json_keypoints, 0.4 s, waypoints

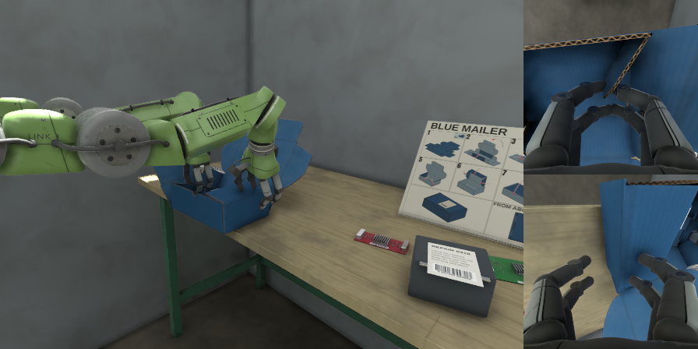R 654 -107 888, 24 36 -90, -10 93 34, 67, tips 18 -36 146, 18 48 146, -18 36 146, -18 -35 147. L 606 122 846, 8 0 -100, 0 100 0, 0, tips 19 2 143, 18 -13 144, -18 -4 137, -18 7 140. Base. Camera 169 -699 1165, 62 74 -28, 77 -64 1
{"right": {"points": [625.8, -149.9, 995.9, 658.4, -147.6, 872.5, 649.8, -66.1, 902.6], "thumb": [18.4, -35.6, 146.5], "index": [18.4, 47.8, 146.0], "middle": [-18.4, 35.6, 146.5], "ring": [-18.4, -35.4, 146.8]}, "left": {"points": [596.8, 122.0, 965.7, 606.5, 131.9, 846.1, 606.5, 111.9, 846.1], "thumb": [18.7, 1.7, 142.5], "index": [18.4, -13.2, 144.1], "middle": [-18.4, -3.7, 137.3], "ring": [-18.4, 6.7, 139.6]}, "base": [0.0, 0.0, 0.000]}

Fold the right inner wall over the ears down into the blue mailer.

{"right": {"points": [624.7, -146.7, 981.8, 656.7, -142.9, 860.8, 650.3, -75.5, 882.1], "thumb": [18.4, -36.5, 146.7], "index": [18.4, 11.5, 143.6], "middle": [-18.4, 35.4, 146.5], "ring": [-18.4, -35.0, 146.3]}, "left": {"points": [590.9, 134.9, 979.0, 603.7, 148.0, 859.8, 605.2, 125.0, 859.7], "thumb": [18.6, 3.3, 142.6], "index": [18.4, -15.7, 144.1], "middle": [-18.4, -7.7, 137.6], "ring": [-18.4, 11.0, 140.0]}}
